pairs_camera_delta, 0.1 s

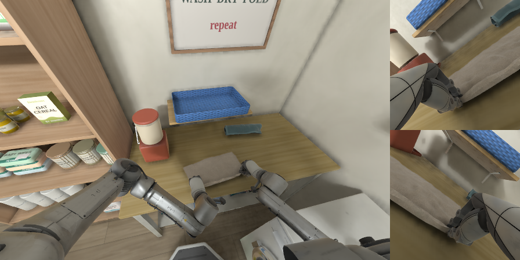R 290 253 799, -9 50 86, -30 -84 46, 0, tips 17 42 134, 26 53 135, 6 52 135, -11 51 132. L 10 316 733, -9 50 86, 29 84 -46, 0, tips 17 -41 135, 26 -53 135, 8 -53 136, -11 -51 131. Base. Camera 757, 0 -73 -69

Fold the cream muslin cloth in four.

R: thumb thumb_x=+1 thumb_y=+8 thumb_z=-5 index index_x=-2 index_y=+3 index_z=-2 middle middle_x=+0 middle_y=+8 middle_z=-1 ring ring_x=-1 ring_y=+12 ring_z=+0 | L: rotation rx=-0.1 ry=+0.0 rz=+0.1 thumb thumb_x=+1 thumb_y=-9 thumb_z=-6 index index_x=-1 index_y=-4 index_z=+0 middle middle_x=-2 middle_y=-5 middle_z=-2 ring ring_x=+0 ring_y=-12 ring_z=+0 | base forward=+0 left=+0 turn_left=+0.0
